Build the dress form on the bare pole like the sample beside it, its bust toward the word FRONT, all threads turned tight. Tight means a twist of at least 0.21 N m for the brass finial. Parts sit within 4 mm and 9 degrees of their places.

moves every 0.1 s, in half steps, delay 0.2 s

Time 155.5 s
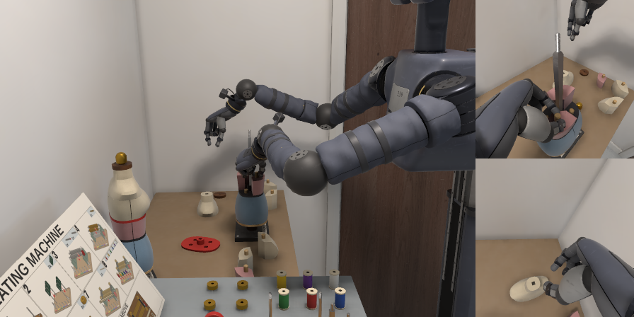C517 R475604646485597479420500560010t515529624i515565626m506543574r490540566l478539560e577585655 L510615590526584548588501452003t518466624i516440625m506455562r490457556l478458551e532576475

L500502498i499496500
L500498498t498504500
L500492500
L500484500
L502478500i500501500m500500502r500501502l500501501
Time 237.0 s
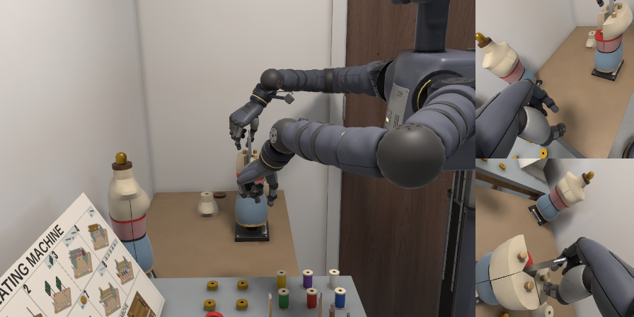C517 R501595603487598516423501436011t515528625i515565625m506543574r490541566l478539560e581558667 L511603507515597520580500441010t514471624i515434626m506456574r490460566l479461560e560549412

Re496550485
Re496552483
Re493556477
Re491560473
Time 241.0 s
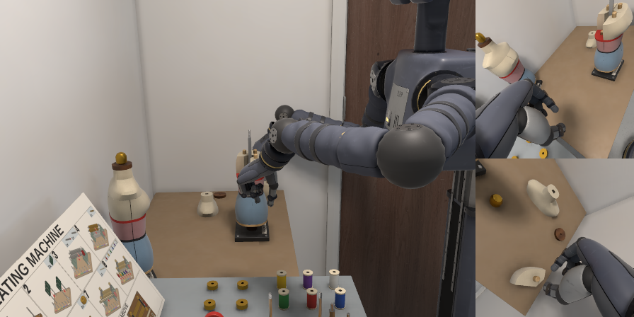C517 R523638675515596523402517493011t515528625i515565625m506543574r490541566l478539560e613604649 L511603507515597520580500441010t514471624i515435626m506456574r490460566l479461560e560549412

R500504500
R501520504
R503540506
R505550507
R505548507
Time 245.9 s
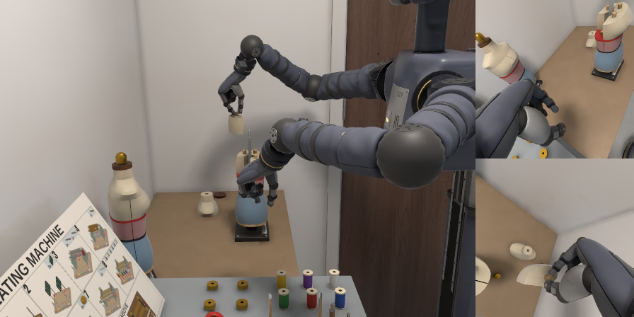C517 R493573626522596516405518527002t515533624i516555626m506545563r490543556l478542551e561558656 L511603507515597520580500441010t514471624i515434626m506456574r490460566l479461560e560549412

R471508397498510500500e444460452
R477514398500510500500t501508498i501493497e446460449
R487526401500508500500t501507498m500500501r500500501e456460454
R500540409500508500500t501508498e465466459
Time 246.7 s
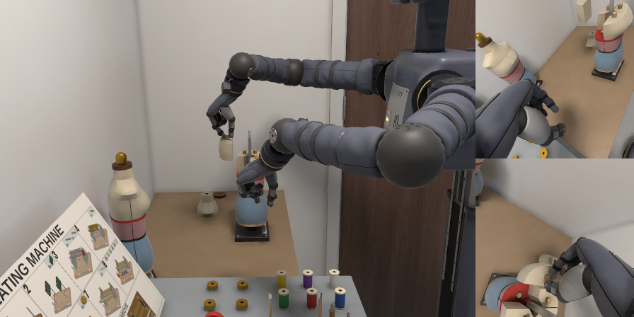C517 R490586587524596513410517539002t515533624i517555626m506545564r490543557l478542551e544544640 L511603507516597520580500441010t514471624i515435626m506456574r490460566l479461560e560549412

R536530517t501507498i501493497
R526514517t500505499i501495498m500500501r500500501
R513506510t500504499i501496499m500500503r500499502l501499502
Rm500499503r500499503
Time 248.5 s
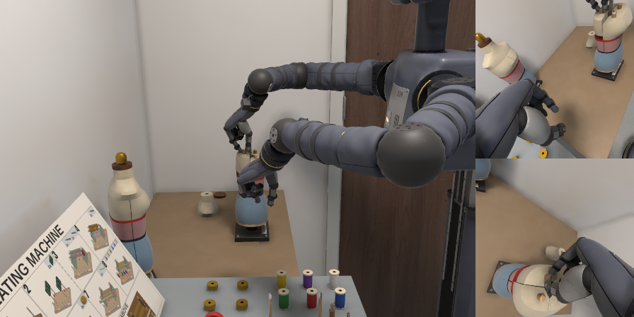C517 R500594590523597513409516537002t515532624i517555626m506544568r490541560l478540555e549547646 L511603507515597520580500441010t514471624i515435626m506456574r490460566l479461560e560549412

R502500500
R502502498502500500500
R500506498
R500508498
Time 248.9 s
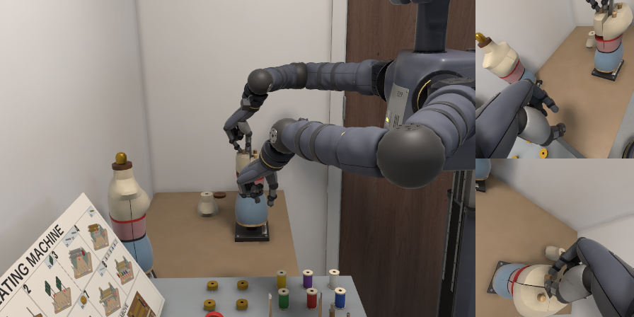C517 R500594590523596513409516537002t515532624i517555626m506544568r490541560l478540555e549547646 L511603507515597520580500441010t514471624i515434626m506456574r490460566l479461560e560549412

R500510500
R500512500
R501512504
R503510504
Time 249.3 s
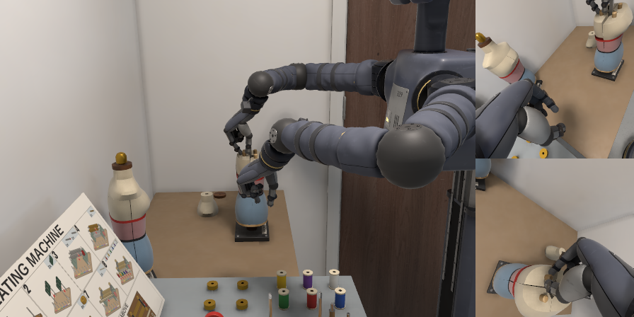C517 R500596590523596514409516537002t515532624i517555626m506544568r490541560l478540555e549548646 L511603507515597520580500441010t514471624i515434626m506456574r490460566l479461560e560549412

R504506502
hold
hold
hold
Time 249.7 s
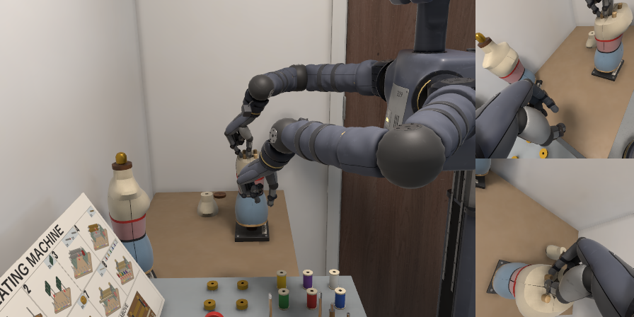C517 R501598590523596514409516537002t515532624i517555626m506544568r490541560l478540555e549549647 L511603507515597520580500441010t514471624i515434626m506456574r490460566l479461560e560549412

hold
hold
R498500500
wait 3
Rt500502500i500497499
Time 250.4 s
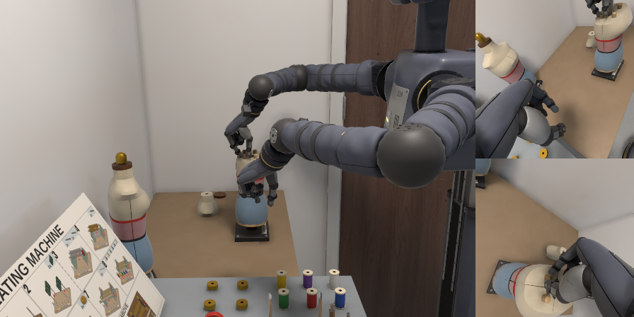C517 R500598590523596514409516537002t515532624i517555626m506544568r490541560l478540555e549549647 L511603507515597520580500441010t514471624i515435626m506456574r490460566l479461560e560549412

Rt501500500i500499500
Rt500499500i500502500
Rt500497500i500503500
Rt500496500i500504500
Rt500495500i499509500m500500502r500500501l500500501
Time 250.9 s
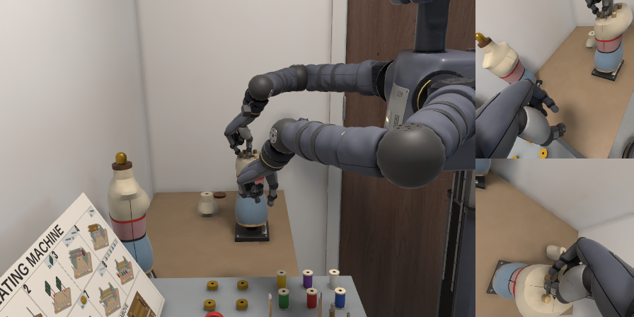C517 R500598590523596514409516537004t515531624i516556626m506544568r490541560l478540555e549549647 L511603507515597520580500441010t514471624i515434626m506456574r490460566l479461560e560549412

Rt500498500m500499503r500500502l500500502
Rt500501500i498509499m500499503r500499504
Rm500499503r500499504l500500502
Ri498505500m500500502r500500502
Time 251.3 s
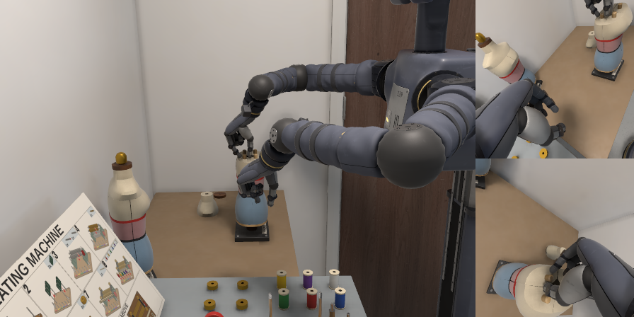C517 R500598590523596514409516537011t515527624i516562625m506543570r490541562l478540556e549549647 L511603507515597520580500441010t514471624i515435626m506456574r490460566l479461560e560549412

R500498500i499501500m500500502r500500502l500500502
R502492500i500500501m500501502
R502484500i500498500
R500478500l501500501
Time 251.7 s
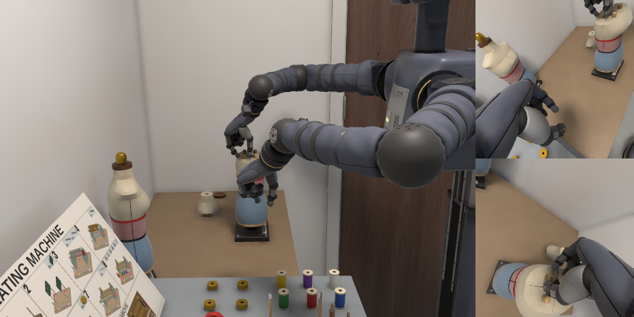C517 R500598590523596514409516537012t515528624i515567625m506543573r490540565l478540558e549549647 L511603507515597520580500441010t514471624i515434626m506456574r490460566l479461560e560549412

R500480500i500498500
hold
hold
hold
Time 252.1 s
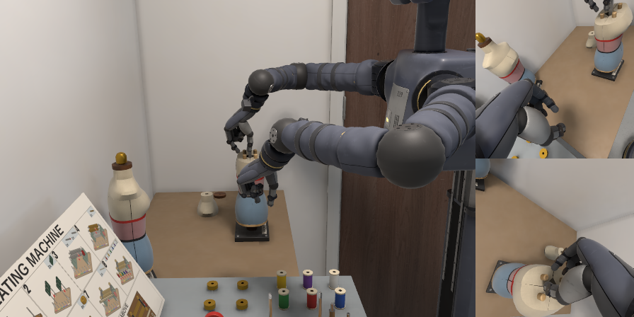C517 R500594590523596514409516537011t515528624i515566625m506543574r490540566l479540559e549547647 L511603507515597520580500441010t514471624i515435626m506456574r490460566l479461560e560549412

R486484500498502502500
R469470502t500496500i500504500
R446488513493504505500t500488500i500512500e498490500
R428520527487508510500t500480500i500519500
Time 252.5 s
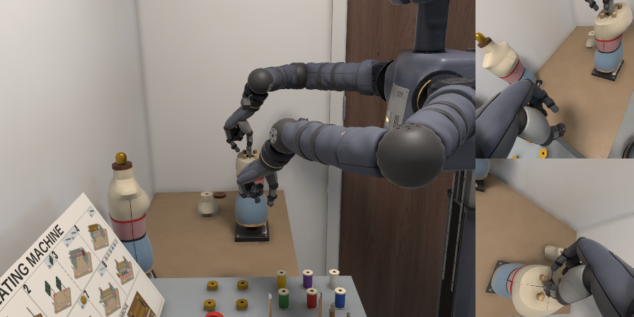C517 R498592590522597513409516538011t515528624i515565626m506543574r490540566l479540559e548546646 L511603507515597520580500441010t514471624i515435626m506456574r490460566l479461560e560549412

R433544552482510514500i500516500
R447556570482510514500t500490500
R463558582484510516500
R473558585484510516500
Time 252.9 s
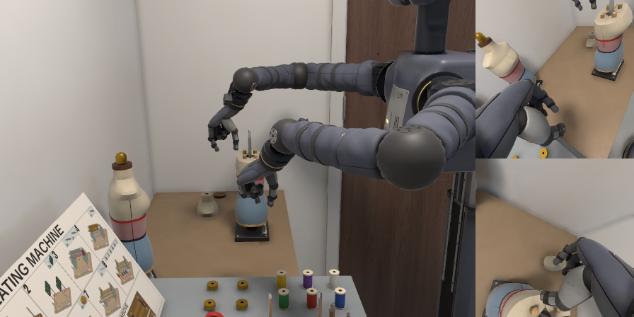C517 R484597598516599502410513542039t515510625i515584626m506544574r490540566l479540559e553550650 L511603507516597520580500441010t514471624i515435626m506456574r490460566l479461560e560549412

R478560588484510516500e557520544
R482560588484510516500
R484560589484510516500
R483560586484508516500
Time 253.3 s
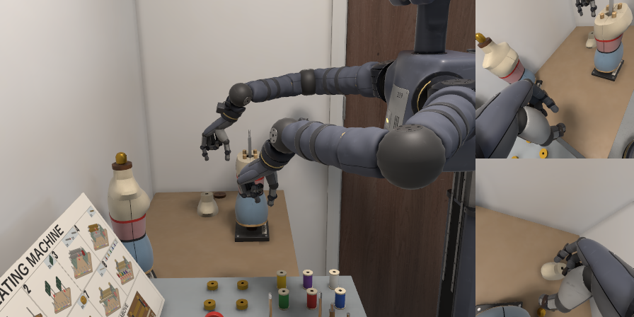C517 R477610616504599489412509547041t515508625i515585626m506544574r490540566l479540559e564555659 L511603507515597520580500441010t514471624i515435626m506456574r490460566l479461560e560549412

R483558586486508516500
R483560586486510516500
R483560583486510516500
R484560577486510514500
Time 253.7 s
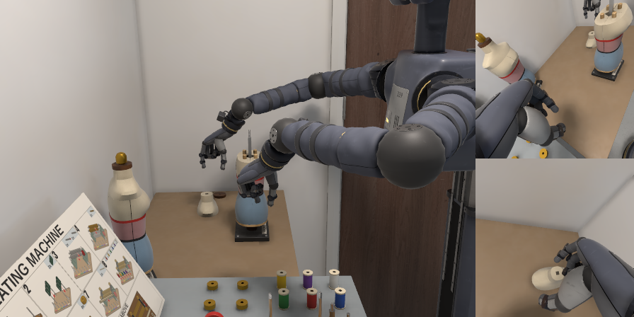C517 R473623635492597478415505552041t515508625i515585626m506544574r490540566l479540559e573560663 L511603507515597520580500441010t514471624i515435626m506456574r490460566l479461560e560549412

R486556561488508513500
R488550545491506511500e497516494
R491540525495506509500
R495528509497504508500
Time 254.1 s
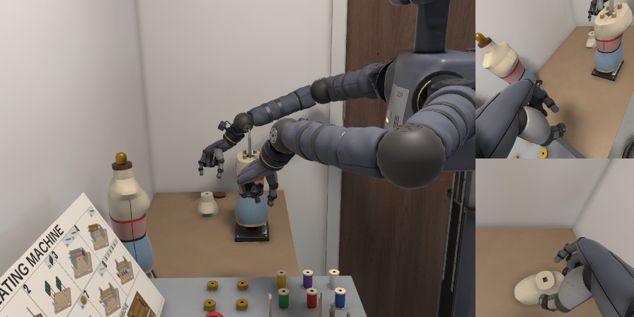C517 R469635650481593469418502557041t515508625i515585626m506544574r490540566l479540559e574565663 L511603507515597520580500441010t514471624i515434626m506456574r490460566l479461560e560549412

R500516500498502504500
R500504500
hold
hold
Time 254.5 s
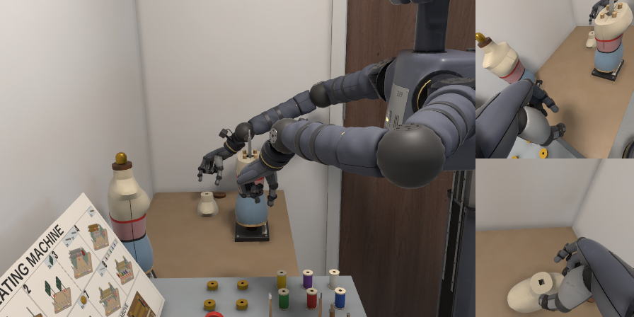C517 R468641652476591467419500559041t515508625i515585626m506544574r490540566l479540559e574567662 L511603507516597520580500441010t514471624i515435626m506456574r490460566l479461560e560549412

R495520495
R491540491t500503500i500497500
R491550489t500504500i500496500
R493548489t500503500i500498500
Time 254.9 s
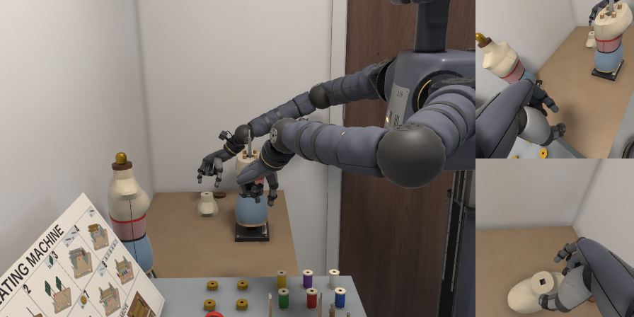C517 R467645651476591467419500559041t515509625i515585626m506544574r490540566l479540559e572569660 L511603507515597520580500441010t514471624i515435626m506456574r490460566l479461560e560549412

R495536491t500506500i500495500m500500499
R497522496t500499500i500500499m499500500
R498512498t500499500i500501500
hold
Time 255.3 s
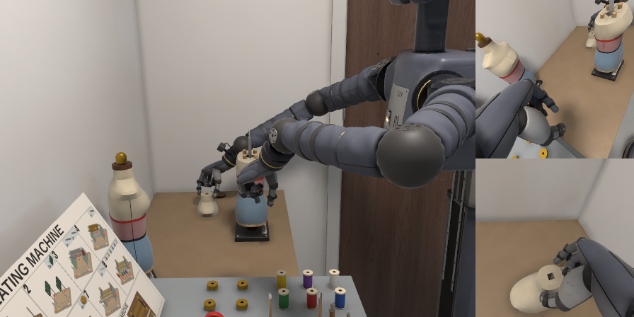C517 R466653649476591467419500559034t515513625i515580625m506544574r490540566l479540559e569574657 L511603507515597520580500441010t514471624i515435626m506456574r490460566l479461560e560549412

hold
Rt500504500i500495500m501500500
Ri500495500
Rt500504500i500495500
Rt500499500i500495500
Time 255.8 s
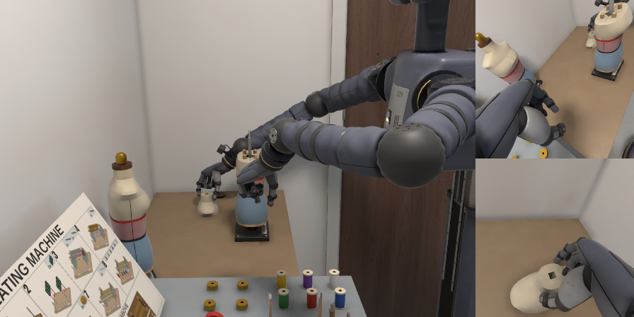C517 R466654649476591467419500559034t515513625i515580626m506544574r490540566l479540559e569574656 L511603507515597520580500441010t514471624i515434626m506456574r490460566l479461560e560549412

Ri500495500
Rt501500500i500499500
Rt501508499i501494499m500500499r500500499
Rt501515498i501488497m500500497r500500497l500500497
Rt501518497i502483496
Rm500500497r500500497
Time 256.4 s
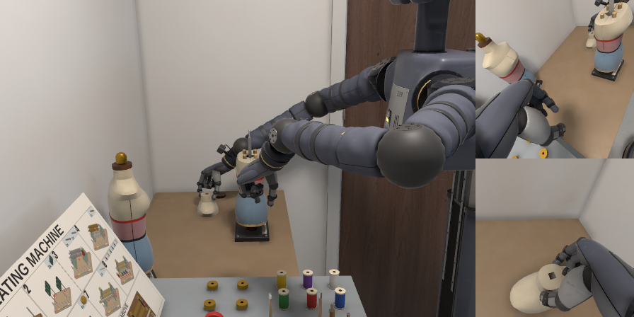C517 R466654649476591467419500559030t515514624i515575625m507544573r490540565l479540559e569574656 L511603507515597520580500441010t514471624i515435626m506456574r490460566l479461560e560549412

Rt501518497i502482496m500500497r500500497l501501498
Rm500500497r500500497l501501498
Rm500500497r500500497l500501498
R500494500m500500497r500500497l500500498
R500474498
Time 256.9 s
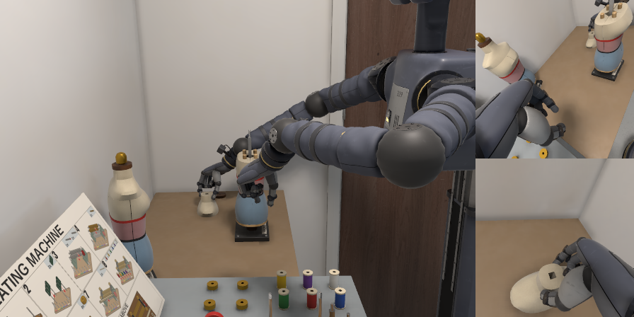C517 R466654649476591467419500559029t515515624i515574625m507544569r491540561l479541555e569574656 L511603507515597520580500441010t514471624i515435626m506456574r490460566l479461560e560549412

R502448498m500500497r500501498l500501498
R511422493e522458529
R522404489500502500500e532448536
R528398484m500501498r499501499l500500499
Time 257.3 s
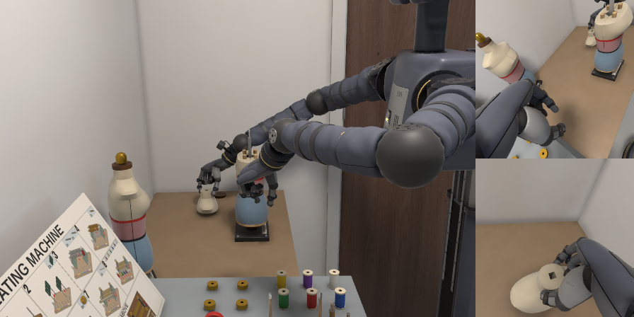C517 R466646648476591467419500559029t515515624i515574625m507544565r491540558l479541553e572569660 L511603507516597520580500441010t514471624i515434626m506456574r490460566l479461560e560549412

R533400480500502498500
R535400478
R535400478498502500500r500501499
R535400478498502500500
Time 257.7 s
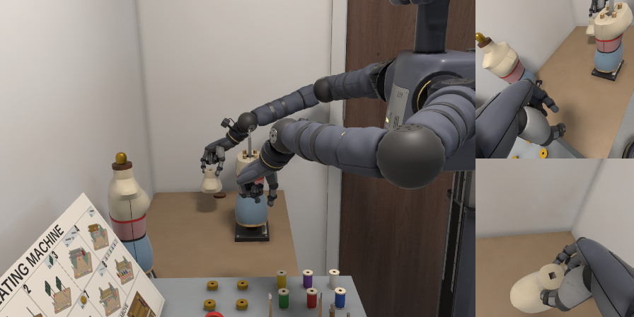C517 R473624645475592468420500560029t515515624i515574625m507545563r490541557l478541552e581559667 L511603507516597520580500441010t514471624i515435626m506456574r490460566l479461560e560549412

R535400478500502500500
R535400478500502500500
R535400478500502498500
R535400478498502498500
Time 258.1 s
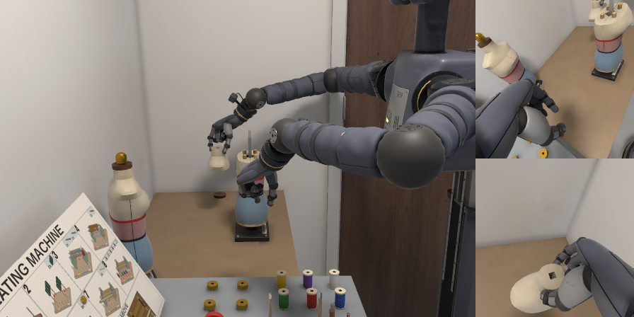C517 R480603640474591468422499562030t515515624i515574625m507545563r490542556l478541551e588553671 L511603507516597520580500441010t514471624i515435626m506456574r490460566l479461560e560549412

R535400476498502500500
R536400474500502500500e509472505
R536402470
R538410459500502500500
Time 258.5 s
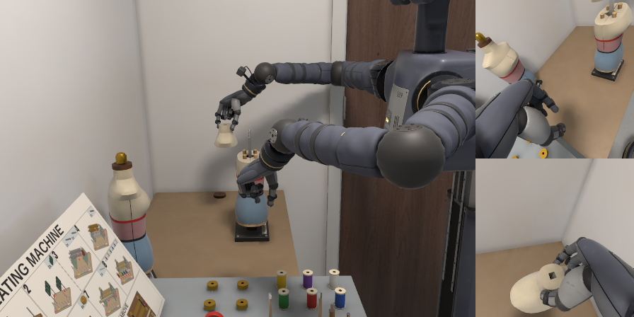C517 R488581636474591469423500564030t515515624i515574625m507545563r490542556l478541551e592547672 L511603507516597520580500441010t514471624i515434626m506456574r490460566l479461560e560549412

R537422444
R538438426498502498500
R536458412498502498500
R532480405500502500500
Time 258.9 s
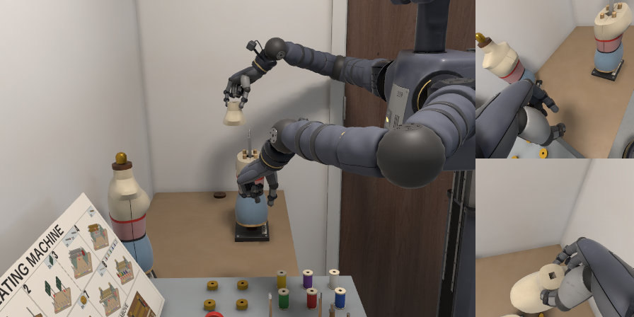C517 R496562626473591469424499565029t515515624i515574625m507545563r490542556l478541551e588544671 L511603507516597520580500441010t514471624i515435626m506456574r490460566l479461560e560549412

R528498405500502500500
R525510417
R519516434500502498500e454494480
R513522461
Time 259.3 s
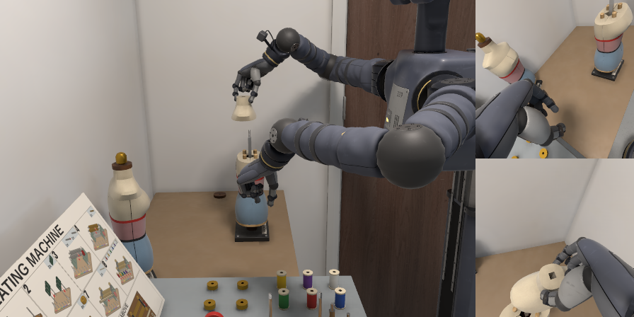C517 R503559605473591470425500566030t515515624i515574625m507545563r490542556l478541551e576543666 L511603507516597520580500441010t514471624i515434626m506456574r490460566l479461560e560549412

R507522481
R503516492
hold
hold
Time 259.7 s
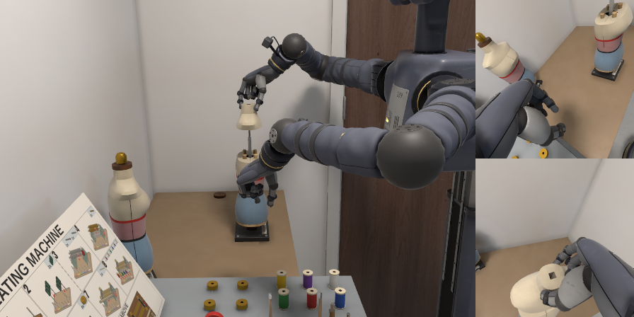C517 R506564597473592470426500567030t515515624i515574625m507545563r490542556l478541551e572544664 L511603507515597520580500441010t514471624i515435626m506456574r490460566l479461560e560549412

hold
R500504502498494502500
R499510504498492502500
R501512504
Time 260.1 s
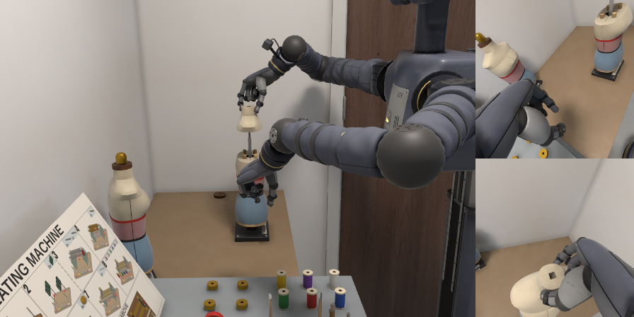C517 R506564597473591470425500567030t515515624i515574625m507545563r490542556l478541551e573544665 L511603507515597520580500441010t514471624i515435626m506456574r490460566l479461560e560549412

R502514500500498500500
R500518498
R500520500t500518497r500501499
R500522500
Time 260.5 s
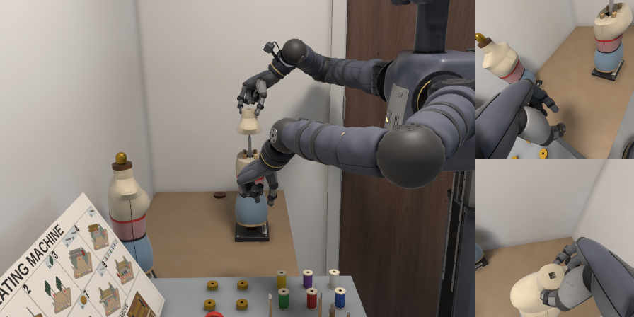C517 R506567598474591468423500564029t515515624i515574625m507545563r490542556l478541551e575545666 L511603507515597520580500441010t514471624i515434626m506456574r490460566l479461560e560549412

R502522500
R502522500
R500526500
R500534500
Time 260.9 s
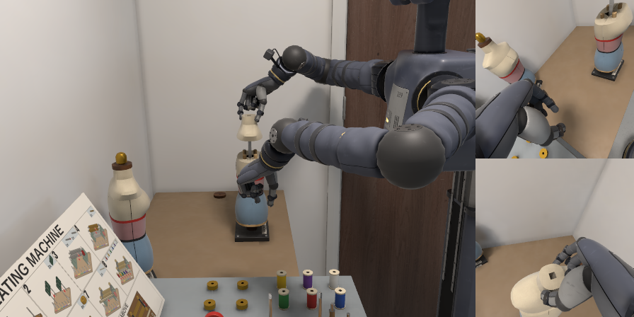C517 R506572598474591468423500564029t514515624i515574625m507545563r490543556l478541551e576547666 L511603507515597520580500441010t514471624i515434626m506456574r490460566l479461560e560549412

R500542500
R500542500
R500536500
R502526500
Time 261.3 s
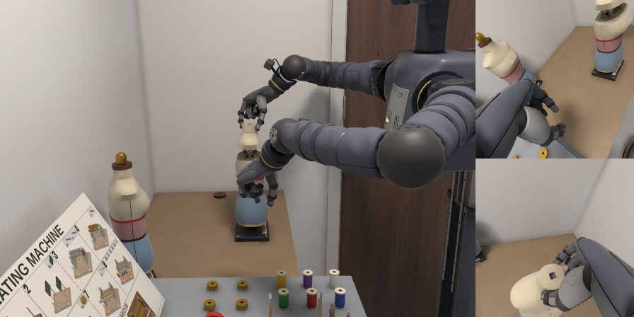C517 R506580598474591468423500564029t514515624i515574625m507545563r490543556l478541551e577550667 L511603507515597520580500441010t514471624i515435626m506456574r490460566l479461560e560549412

R502520500
R502518500
R500514500
R500508500
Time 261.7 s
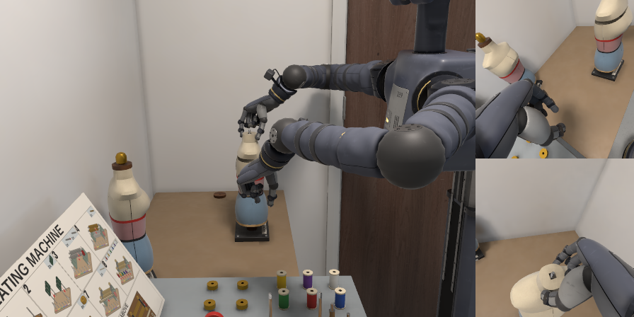C517 R506586598474591468423500564029t514515624i515574625m507545563r490543556l478541551e578552667 L511603507515597520580500441010t514471624i515434626m506456574r490460566l479461560e560549412

hold
hold
Rt501509499i501491499
Rt500499500i500499500
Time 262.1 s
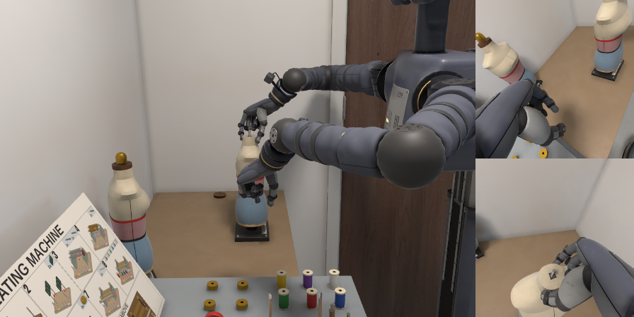C517 R506588598474591468423500564033t515513624i515576625m507545563r490543556l478541551e578553667 L511603507515597520580500441010t514471624i515434626m506456574r490460566l479461560e560549412

Rt500498500i500501500
Rt500497500i500503500
R500500500t500497500i500504500
Rt500496500i500507500m500499503r500499502l500499502
Rt500498500m500500506r500497503l500499504
Rm500500506r500498506l500499503
Rm500500506r500499504l501499505
Rm500499505r500500503l501499504
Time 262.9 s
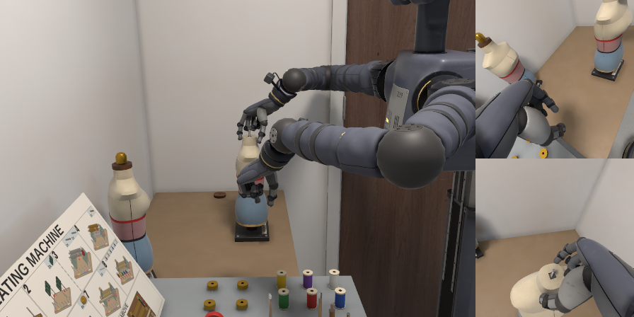C517 R506588598474591468423500564039t514510624i515583625m507544568r490540559l478540554e578553667 L511603507515597520580500441010t514471624i515435626m506456574r490460566l479461560e560549412

Rm500499504r500500502l501499504
Rm500500503r500500502l500500502
Rr500500502
Rr500500502l500500501
Rr500500502
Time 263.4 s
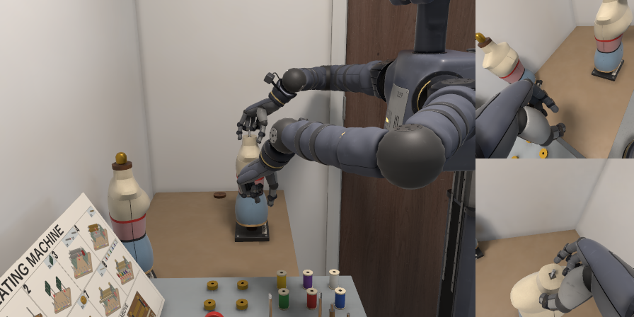C517 R506588598474591468423500564039t515510624i515583625m507544574r490540564l478539559e578553667 L511603507515597520580500441010t514471624i515434626m506456574r490460566l479461560e560549412

R503488504r500500502
R508468513
R495456524502496498500t500497500i500504500
R465454534506492497500
R441474547509488493500e500482502
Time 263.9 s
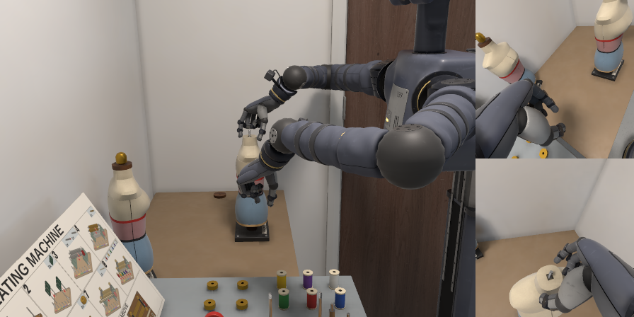C517 R506583600474591468423500564039t515510624i515583625m507544574r490540566l479539560e580550668 L511603507516597520580500441010t514471624i515434626m506456574r490460566l479461560e560549412

R432508556511486491500
R439538565513484492500
R457558569513484492500
R470564573513484494500
